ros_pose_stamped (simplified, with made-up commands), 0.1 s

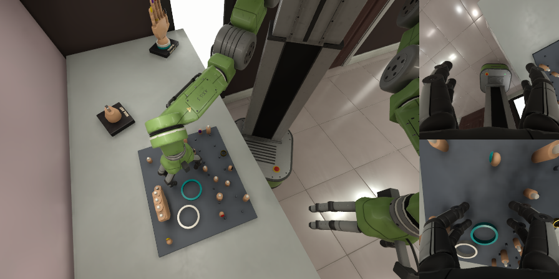R 485 -329 33, 0 0 -100, -81 59 0, 69, tips 19 -42 146, 18 43 146, -18 43 146, -18 -43 146. L 562 105 167, 0 0 -100, 0 -100 0, 126, tips 18 74 147, 18 -74 147, -18 -74 147, -18 74 147. Base. Camera 674 -182 638, -47 -13 -87, -24 97 -1
right_pose: {position: {x: 0.4853, y: -0.3295, z: 0.0327}, orientation: {x: -0.451, y: 0.892, z: -0.002, w: 0.001}}
right_gripper: {position: 0.0695}
right_thumb: {thumb_x: 0.0187, thumb_y: -0.0425, thumb_z: 0.1461}
right_index: {index_x: 0.0184, index_y: 0.0430, index_z: 0.1465}
right_middle: {middle_x: -0.0184, middle_y: 0.0428, middle_z: 0.1462}
right_ring: {ring_x: -0.0184, ring_y: -0.0431, ring_z: 0.1460}
left_pose: {position: {x: 0.5619, y: 0.1055, z: 0.1666}, orientation: {x: -1.000, y: 0.000, z: 0.001, w: 0.000}}
left_gripper: {position: 0.1261}
left_thumb: {thumb_x: 0.0184, thumb_y: 0.0740, thumb_z: 0.1466}
left_index: {index_x: 0.0184, index_y: -0.0741, index_z: 0.1465}
left_middle: {middle_x: -0.0184, middle_y: -0.0741, middle_z: 0.1465}
left_ring: {ring_x: -0.0184, ring_y: 0.0741, ring_z: 0.1465}
base: {forward: 0.0000, left: 0.0000, turn_left: 0.000}

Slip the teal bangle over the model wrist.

right_pose: {position: {x: 0.4861, y: -0.3280, z: 0.0564}, orientation: {x: -0.432, y: 0.902, z: 0.001, w: -0.001}}
right_gripper: {position: 0.0700}
right_thumb: {thumb_x: 0.0179, thumb_y: -0.0426, thumb_z: 0.1461}
right_index: {index_x: 0.0184, index_y: 0.0427, index_z: 0.1464}
right_middle: {middle_x: -0.0184, middle_y: 0.0431, middle_z: 0.1462}
right_ring: {ring_x: -0.0184, ring_y: -0.0439, ring_z: 0.1460}
left_pose: {position: {x: 0.5617, y: 0.1058, z: 0.1667}, orientation: {x: -1.000, y: 0.000, z: 0.000, w: 0.000}}
base: {forward: -0.0001, left: 0.0002, turn_left: 0.000}
